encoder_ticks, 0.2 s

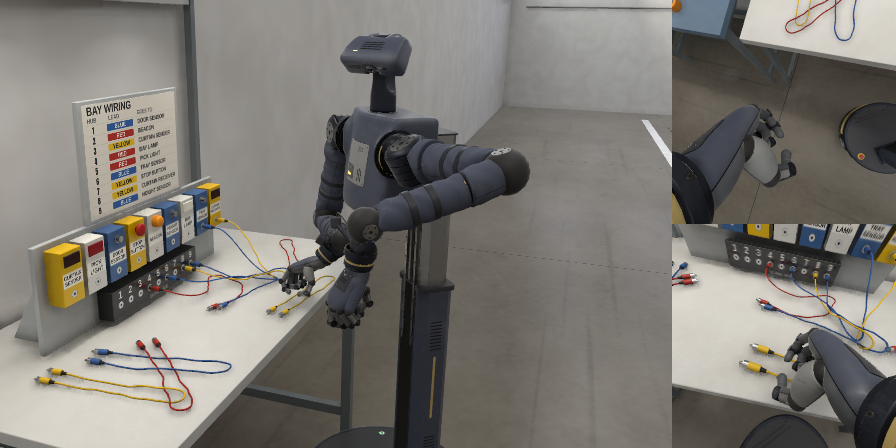R joints 2 26 -78 124 -39 -100 129, 286 -52 37, 34 31 -89, 68 -74 0, 10, tips 17 29 107, 18 65 108, 7 43 74, -10 40 66, -21 39 59. L joints 58 104 -74 110 97 -66 18, 310 491 209, -49 -21 -84, -84 -12 52, 11, tips 17 -29 107, 18 -65 107, 7 -44 74, -10 -41 66, -21 -39 59. Torso joints 830. Base. Camera 797 1677 803, -33 -90 -29, -94 34 2
2067,2339,1162,3454,1607,907,3513,10,17,29,107,18,65,108,7,43,74,-10,40,66,-21,39,59,2704,3237,1203,3304,3153,1302,2247,11,17,-29,107,18,-65,107,7,-44,74,-10,-41,66,-21,-39,59,830,0,0,2048

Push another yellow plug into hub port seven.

2079,2312,1174,3406,1621,929,3516,10,17,29,106,17,65,108,7,43,73,-10,40,66,-22,40,59,2703,3236,1202,3303,3153,1302,2246,11,17,-29,106,17,-65,107,7,-44,74,-10,-41,66,-21,-39,59,830,0,0,2048
